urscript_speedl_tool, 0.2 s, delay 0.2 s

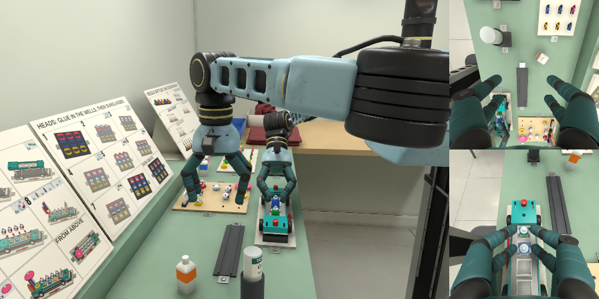R 132 365 802, -10 77 -64, -99 0 15, 18, tips 19 -18 131, 19 17 130, -19 19 131, -19 -20 131. L -16 249 566, 0 100 0, -99 0 14, 69, tips 19 43 131, 19 -43 131, -19 -43 131, -19 43 131. Base. Camera 450, 0 28 96, 100 1 0

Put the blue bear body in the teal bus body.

speedl(in_tool([0.000, 0.000, 0.000, 0.00, 0.00, 0.00]), a=5) # right
rq_move(214) # right
set_thumb([0.000, 0.000, 0.000]) # right
set_index([0.000, 0.000, 0.000]) # right
set_middle([0.000, 0.000, 0.000]) # right
set_ring([0.000, 0.000, 0.000]) # right
speedl(in_tool([0.000, 0.000, 0.000, 0.00, 0.00, 0.00]), a=5) # left
rq_move(96) # left
set_thumb([0.000, 0.000, 0.000]) # left
set_index([0.000, 0.000, 0.000]) # left
set_middle([0.000, 0.000, 0.000]) # left
set_ring([0.000, 0.000, 0.000]) # left
set_base([0.000, 0.000, 0.00])
